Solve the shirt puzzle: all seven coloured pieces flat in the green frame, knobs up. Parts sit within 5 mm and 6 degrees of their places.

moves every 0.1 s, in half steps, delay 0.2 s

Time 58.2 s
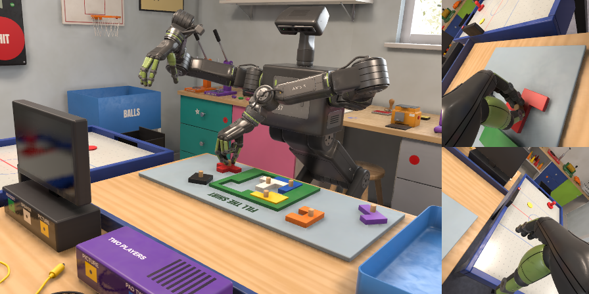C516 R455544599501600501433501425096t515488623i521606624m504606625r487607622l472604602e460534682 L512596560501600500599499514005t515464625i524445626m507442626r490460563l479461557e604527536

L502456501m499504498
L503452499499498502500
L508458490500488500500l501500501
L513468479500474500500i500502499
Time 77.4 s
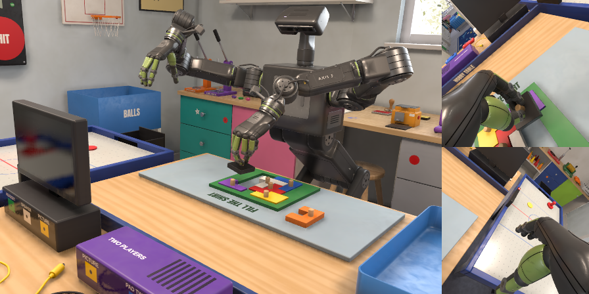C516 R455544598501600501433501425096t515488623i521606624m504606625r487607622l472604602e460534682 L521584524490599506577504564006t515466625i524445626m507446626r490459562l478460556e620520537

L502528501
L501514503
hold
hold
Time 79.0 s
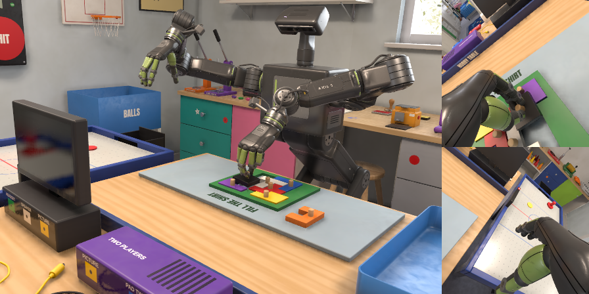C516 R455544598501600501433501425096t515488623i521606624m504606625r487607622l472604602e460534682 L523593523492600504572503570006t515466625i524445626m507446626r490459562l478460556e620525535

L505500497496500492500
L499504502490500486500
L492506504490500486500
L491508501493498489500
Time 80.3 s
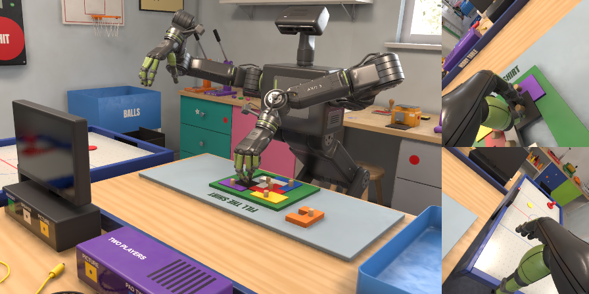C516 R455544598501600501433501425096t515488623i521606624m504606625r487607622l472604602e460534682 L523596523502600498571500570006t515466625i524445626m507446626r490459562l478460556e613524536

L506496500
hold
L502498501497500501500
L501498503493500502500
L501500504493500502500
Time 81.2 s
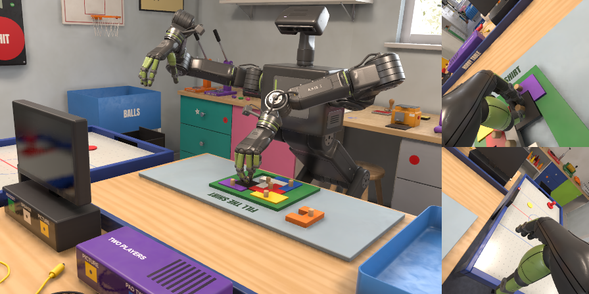C516 R455544599501600501433501425096t515488623i521606624m504606625r487607622l472604602e460534682 L523596523500600493571505570006t515466625i524446626m507446626r490459562l478460556e613524536

hold
L500498500500500500500
hold
hold
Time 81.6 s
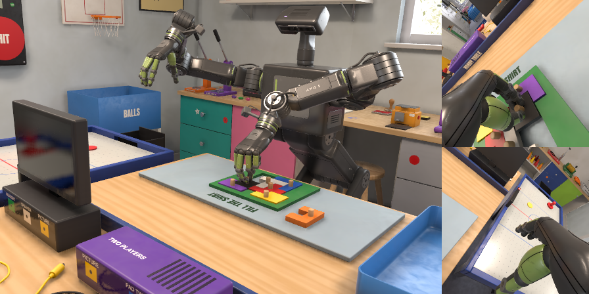C516 R455544598501600501433501425096t515488623i521606624m504606625r487607622l472604602e460534682 L522597523500600492571505571006t515467625i524446626m507446625r490459562l478460556e612523536

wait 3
Lt500497499i500501500m500501500
Lt500499500i500499500m500501500
Lt500502500i500498500m500498500
L500494500t500504500i500495500m500495500
L502476501t500509499i500488500m500486499r500500501l500500501
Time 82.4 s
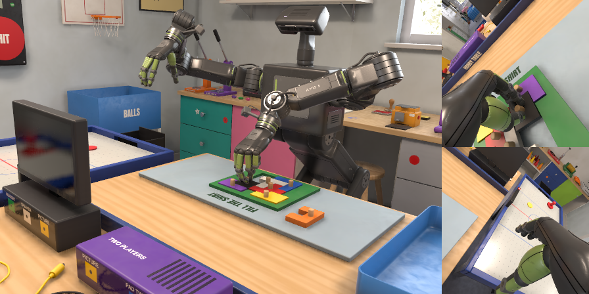C516 R455544598501600501433501425096t515488623i521606624m504606625r487607622l472604602e460534682 L522597523501600492571505570007t515468625i524446626m507446626r490459562l478460556e612523536

L503458499500498500500m500488500r500500502l500500502
L510454489501486503500t500502500m500493500l501501502
L521462473501472503500t500498500r500500502l501501502
L538472449501454503500r500500502
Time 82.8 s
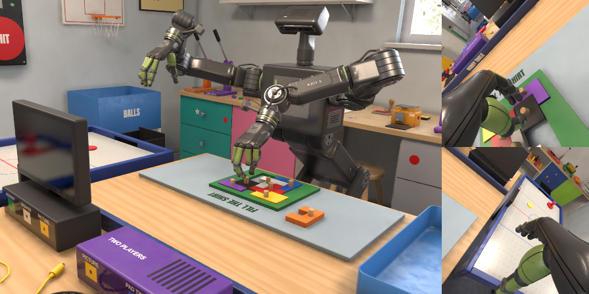C516 R455544598501600501433501425096t515488623i521606624m504606625r487607622l472604602e460534682 L522592522501600492571505571025t515475624i524436626m507435625r490459563l478460557e613521537

L550480430503438503500
L556488419503430505500e506512496
L558494420501430503500e500516494
L558496420501430503500e491514495
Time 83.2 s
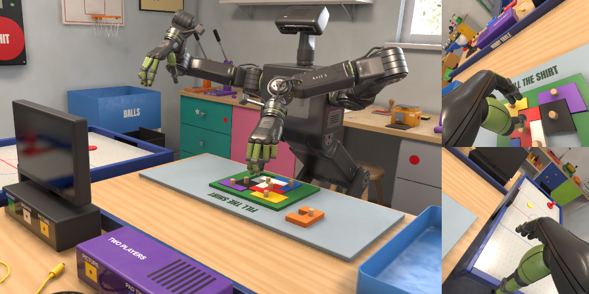C516 R455544599501600501433501425096t515488623i521606624m504606625r487607622l472604602e460534682 L531586510500600495538505592025t515473625i524434626m507433625r490460566l479461559e615520537

L558494420501430503500e484506499
L558498420504430501500
L558498420502430501500
L557502422502430501500
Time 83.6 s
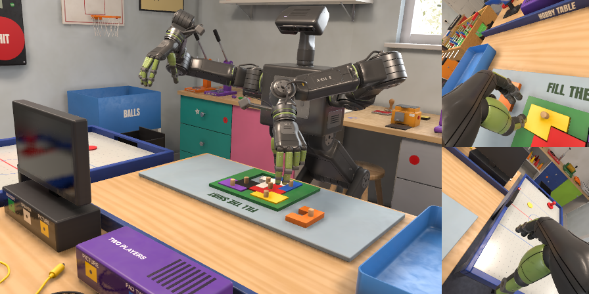C516 R455544598501600501433501425096t515488623i521606624m504606625r487607622l472604602e460534682 L541585495500600497493503600025t515473624i524434626m507433625r490460566l479461559e614522536

L554508425502432501500
L542518442502446501500
L529522463500464500500
L516514482498482499500
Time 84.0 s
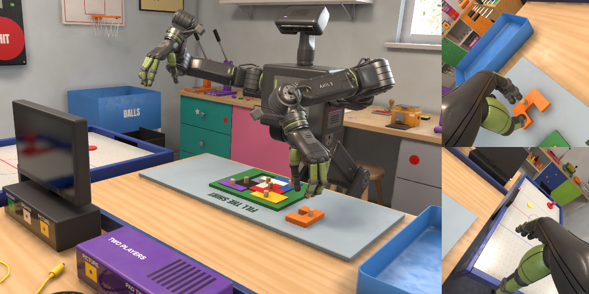C516 R455544598501600501433501425096t515488623i521606624m504606625r487607622l472604602e460534682 L554587476499600500440500580025t515473624i524434626m507433625r490460566l479461559e607527535

L506502496498494499500
hold
hold
L499510502t500495500i500506500m500505500e491500501
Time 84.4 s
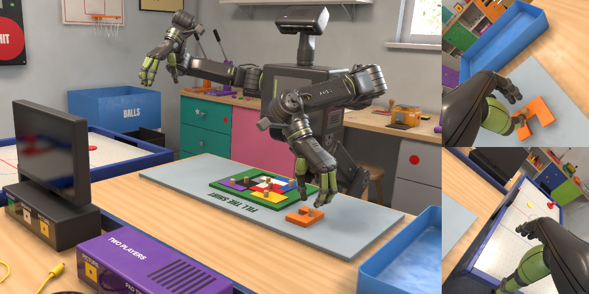C516 R455544598501600501433501425096t515488623i521606624m504606625r487607622l472604602e460534682 L557590472499600500430500572025t515473624i524434626m507433625r490460566l479461559e602532535

L499524502
L501528503501500498500t500495500i500506500m500505500
L501526503t500495500i500506500m500505500
L502514501t500495500i500506500m500505500
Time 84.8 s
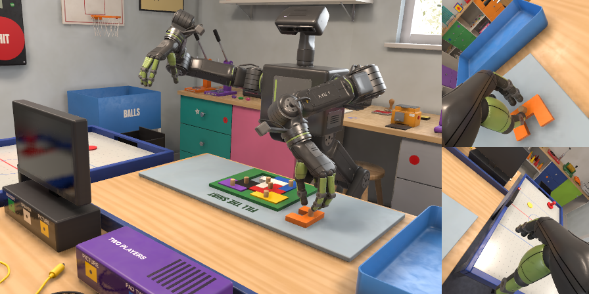C516 R455544598501600501433501425096t515488623i521606624m504606625r487607622l472604602e460534682 L557593472500600500431500572016t515469625i524439626m507437625r490460566l479461559e601532535

L502502501t500495500i500507500m500505500
Lt500495500i500507500m500505500
Lt500497499i499502499m499502499
Lt501494497i499502498m499502498r500500498l500500498
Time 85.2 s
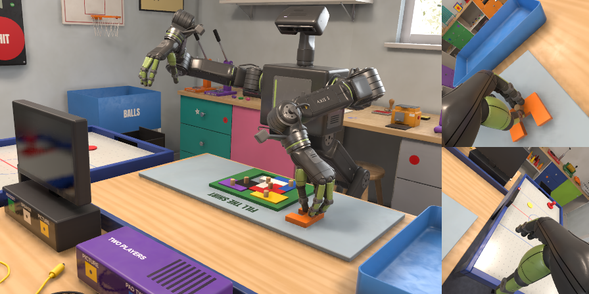C516 R455544598501600501433501425096t515488623i521606624m504606625r487607622l472604602e460534682 L557596472500600500430500572007t515465625i524445626m507442626r490460566l479461559e601534535

Lr500500497
L501496503t501495498i500501499l501500497
L501484503t500496499r500500497l501499498
L502468501t500497500r500499498
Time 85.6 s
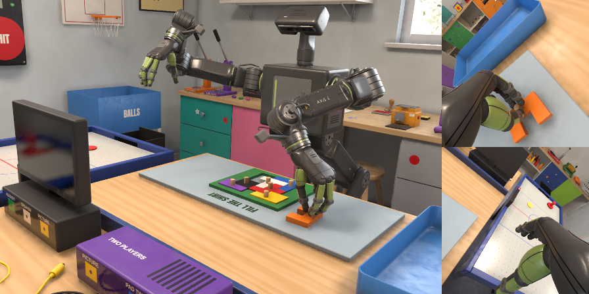C516 R455544598501600501433501425096t515488623i521606624m504606625r487607622l472604602e460534682 L557596472500600500430500572005t515464624i524446625m506442625r490460563l478461557e601534535

L500456500l500499499
L499452502499502502500
L498458512499514502500t500497499m500501500
L496468520500528500500
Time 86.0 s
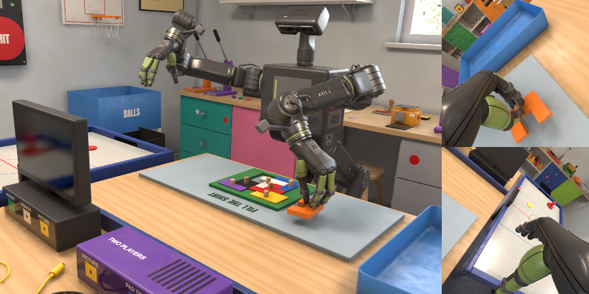C516 R455544598501600501433501425096t515488623i521606624m504606625r487607622l472604602e460534682 L557590472500600500431500572006t515465625i524446625m506442625r490459561l479460555e601532535

L489478532502548501500r500500501e552470500
L482486547502562501500l500501501
L482490555501570503500m500502499
L482494555501572503500
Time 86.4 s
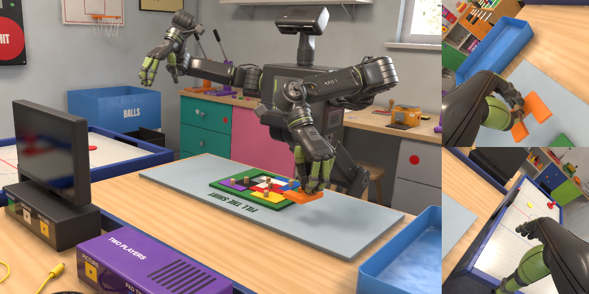C516 R455544598501600501433501425096t515488623i521606624m504606625r487607622l472604602e460534682 L555584477500600500452500588006t515464624i524446625m506442625r490459562l479460555e609526535

L483496553501570503500e560496503
L481498553501570503500
L480498554499570502500
L480498554499570502500
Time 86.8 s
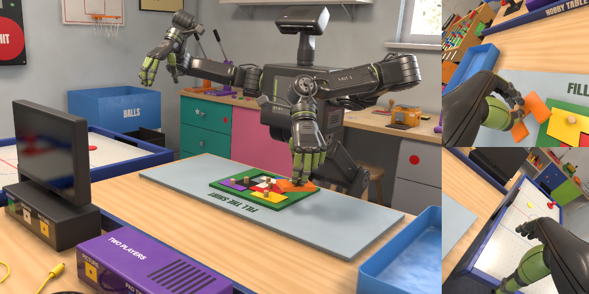C516 R455544598501600501433501425096t515488623i521606624m504606625r487607622l472604602e460534682 L551583489499600501503499600006t515465624i524446625m506442625r490459562l478461556e624524536

L483496553501570503500
L483496553501570503500e537514504
L483498553501572503500e528512503
L481498553499572502500e525516502
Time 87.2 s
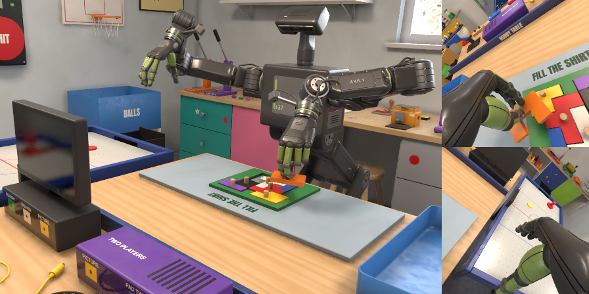C516 R455544598501600501433501425096t515488623i521606624m504606625r487607622l472604602e460534682 L547583499499600500548500588006t515465624i524446625m506442625r490459562l478461556e635527536

L481498553499572502500e513516500
L483498553499570502500
L483496553499570502500
L483496553499572502500
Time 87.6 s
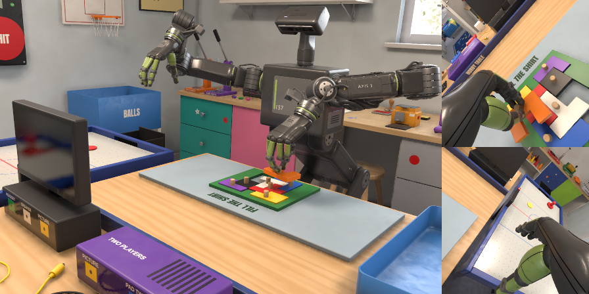C516 R455544598501600501433501425096t515488623i521606624m504606625r487607622l472604602e460534682 L542583512498600501589501546006t515465624i524446625m506442625r490459562l478461556e640530537

L481498553499572502500
L480498554499572502500
L480498554499572502500e461510489
L483498553499572502500
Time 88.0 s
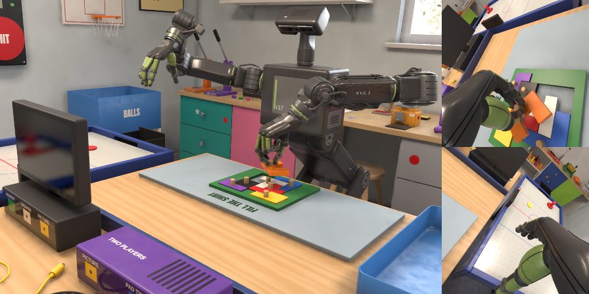C516 R455544598501600501433501425096t515488623i521606624m504606625r487607622l472604602e460534682 L538583523498600501600503494006t515465624i524446625m506442625r490459562l478461556e638534535

L482502555499572502500
L483508551499568502500
L487514540499556502500
L492520525499538502500
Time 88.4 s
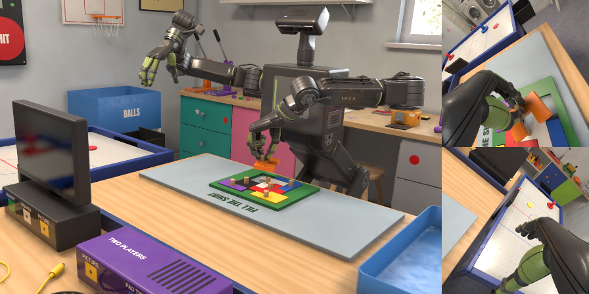C516 R455544598501600501433501425096t515488623i521606624m504606625r487607622l472604602e460534682 L534583535497600502583503445006t515465624i524446625m506442625r490459562l478461556e629537533

L496530511499520502500e482510498
L501532504
L502520501
hold
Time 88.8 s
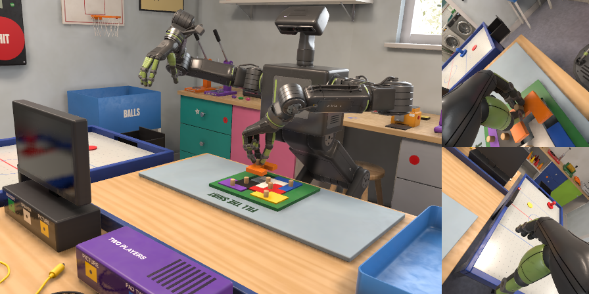C516 R455544598501600501433501425096t515488623i521606624m504606625r487607622l472604602e460534682 L532589539497600502567504426006t515465624i524446625m506442625r490459562l478461556e621540532

L502500501
hold
hold
L502500501497508501500
L504502499497516503500
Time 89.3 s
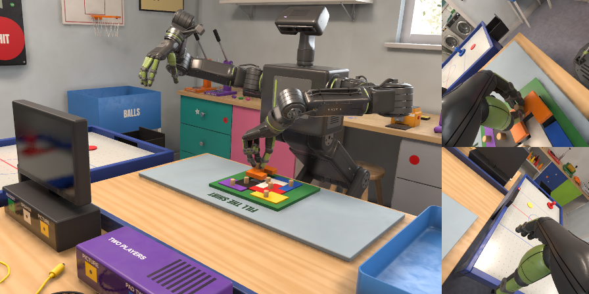C516 R455544598501600501433501425096t515488623i521606624m504606625r487607622l472604602e460534682 L532591539497600502567504426006t515465624i524446625m506442625r490459562l478461556e621541532

L504504499499514504500
hold
L502504501
L502508501
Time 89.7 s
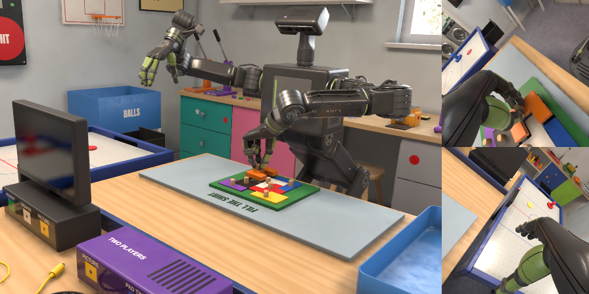C516 R455544598501600501433501425096t515488623i521606624m504606625r487607622l472604602e460534682 L533592539495600501561504421006t515465624i524446625m506442625r490459562l478461556e620542532

L504508499
L505502497
L504500499498500499500
L502504501495500496500
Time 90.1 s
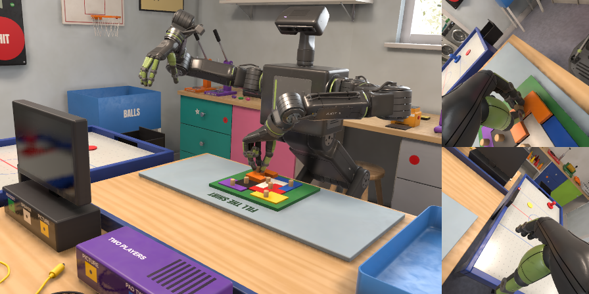C516 R455544598501600501433501425096t515488623i521606624m504606625r487607622l472604602e460534682 L533594538495600502561504421006t515465624i524446625m506442625r490459562l478461556e621543531

L499506504
L499508504497500497500
L499508502
L499504502
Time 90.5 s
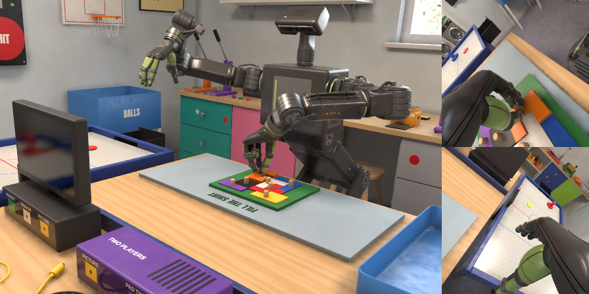C516 R455544599501600501433501425096t515488623i521606624m504606625r487607622l472604602e460534682 L533595538496600499561502421006t515464624i524446625m506442625r490459562l478461556e620543531

hold
hold
Lt499498499
Lt500499500i500501500m500501500
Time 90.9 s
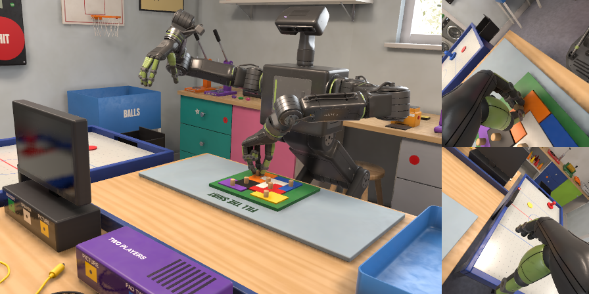C516 R455544598501600501433501425096t515488623i521606624m504606625r487607622l472604602e460534682 L533596538497600499561501421006t515464624i524446625m506442625r490459562l478461556e619544531

L502496501t500501500i500499500m500499500
L502492501t500502500i500497500m500497500
L502476501t500504500i500495500m500495500
L502454501500498500500t500512500i500485500m500488500r500500501l500500501
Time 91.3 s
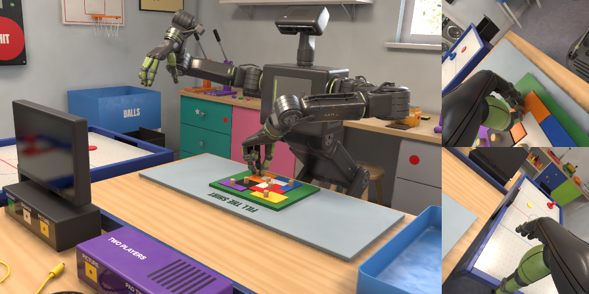C516 R455544598501600501433501425096t515488623i521606624m504606625r487607622l472604602e460534682 L533596539497600499561501421006t515465624i524446625m506442625r490459562l478461556e619544531

L505432497501488498500t500523500i500477500m500478500r500500502l500500502e505464504
L508416494501478498500i499480500
L517406487503470499500i500487500r500500502l501500502
L526406477503464499500
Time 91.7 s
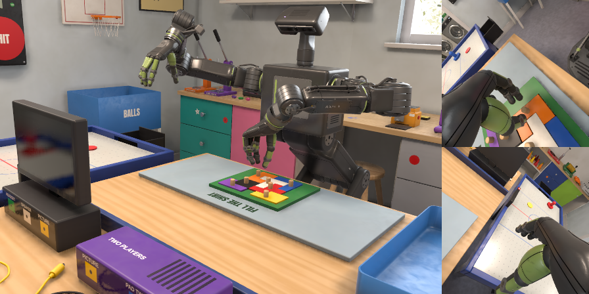C516 R455544598501600501433501425096t515488623i521606624m504606625r487607622l472604602e460534682 L533590538498600499562501422025t515473624i524435625m506432625r490459563l478461557e620539532

L532420473501462496500
L534436473501464498500i500499500r500501501e539470511
L526460479501474498500
L518478485500486500500
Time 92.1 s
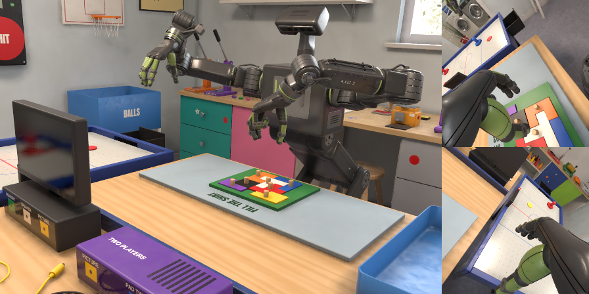C516 R455544598501600501433501425096t515488623i521606624m504606625r487607622l472604602e460534682 L538569534500600500581500441057t514490624i524418625m506417625r490459565l479461559e628532534

L508492494500494500500
hold
L501498503
hold
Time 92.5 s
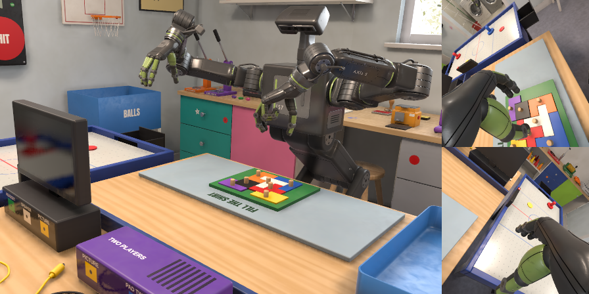C516 R455544598501600501433501425096t515488623i521606624m504606625r487607622l472604602e460534682 L542563530500600500588500452058t514490624i524417625m506417625r490460566l479461559e633529535

hold
hold
hold
hold
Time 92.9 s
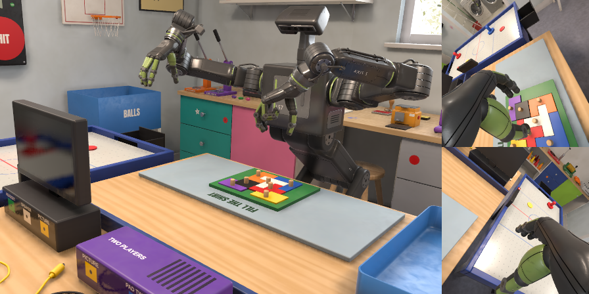C516 R455544598501600501433501425096t515488623i521606624m504606625r487607622l472604602e460534682 L542563530500600500588500453058t514490624i524417625m506417625r490460566l479461559e633529535

hold
hold
hold
hold
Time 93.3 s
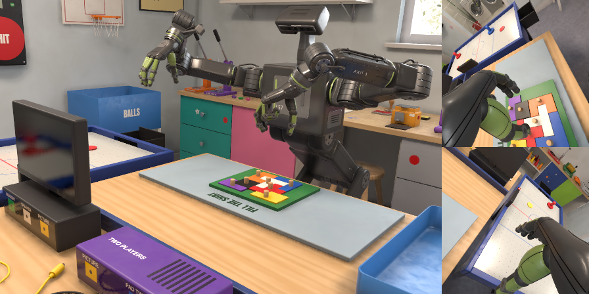C516 R455544598501600501433501425096t515488623i521606624m504606625r487607622l472604602e460534682 L542563530500600500588500453058t514490624i524417625m506417625r490460566l479461559e633529535

done
